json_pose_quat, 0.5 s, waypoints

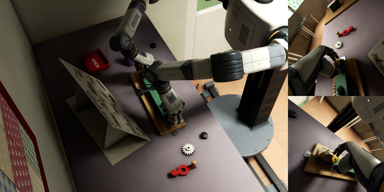R 525 -118 80, 8 12 -99, -98 20 -5, 36, tips 14 21 125, 24 72 126, 6 72 125, -10 41 61, -21 39 55. L 527 157 70, 0 0 -100, 29 -96 0, 36, tips 15 -21 124, 23 -72 126, 6 -72 125, -10 -40 61, -22 -40 55. Base. Camera 866 853 1252, -19 -57 -80, -92 39 -6
{"right": {"position": [0.525, -0.118, 0.080], "rotation": [0.069, -0.631, 0.772, 0.022], "gripper": 0.036, "thumb": [0.014, 0.021, 0.125], "index": [0.024, 0.072, 0.126], "middle": [0.006, 0.072, 0.125], "ring": [-0.010, 0.041, 0.061], "little": [-0.021, 0.039, 0.055]}, "left": {"position": [0.527, 0.157, 0.070], "rotation": [0.000, 0.989, 0.149, -0.001], "gripper": 0.036, "thumb": [0.015, -0.021, 0.124], "index": [0.023, -0.072, 0.126], "middle": [0.006, -0.072, 0.125], "ring": [-0.010, -0.040, 0.061], "little": [-0.022, -0.040, 0.055]}, "base": [0.000, 0.000, 0.000]}

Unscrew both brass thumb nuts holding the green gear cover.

{"right": {"position": [0.523, -0.118, 0.080], "rotation": [0.074, -0.184, 0.980, -0.015], "gripper": 0.035, "thumb": [0.015, 0.021, 0.125], "ring": [-0.010, 0.040, 0.066], "little": [-0.021, 0.039, 0.059]}, "left": {"position": [0.526, 0.158, 0.070], "rotation": [0.002, 0.934, -0.356, 0.000], "gripper": 0.035, "middle": [0.007, -0.072, 0.125], "ring": [-0.010, -0.040, 0.065], "little": [-0.022, -0.040, 0.059]}}
